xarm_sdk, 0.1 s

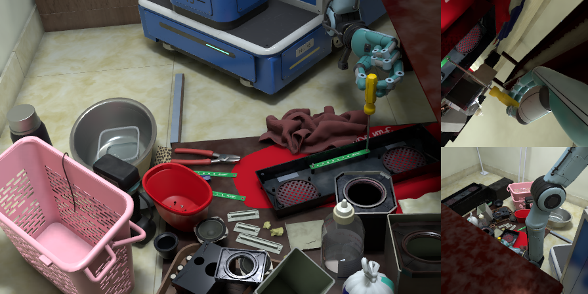R 377 596 226, 93 37 1, -37 93 -4, 16, tips 18 39 148, 28 73 149, 7 73 149, -12 52 66, -26 49 61. Camera 1322 1164 1002, -50 -58 -65, -70 71 -10
arm.set_servo_cartesian([376.5, 595.7, 226.4, -79.9, 87.9, -58.0])
arm.set_gripper_position(122)
arm.move_thumb(17.6, 39.0, 147.5)
arm.move_index(27.6, 73.5, 149.3)
arm.move_middle(6.7, 73.0, 149.0)
arm.move_ring(-11.9, 51.5, 66.3)
arm.move_little(-26.2, 49.4, 61.0)

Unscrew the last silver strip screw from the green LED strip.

arm.set_servo_cartesian([376.1, 596.7, 224.2, -79.9, 87.9, -58.0])
arm.set_gripper_position(12)
arm.move_thumb(21.8, 69.0, 135.5)
arm.move_index(25.3, 56.8, 143.3)
arm.move_middle(6.4, 58.8, 142.3)
arm.move_ring(-12.1, 51.8, 66.0)
arm.move_little(-25.3, 48.6, 61.7)
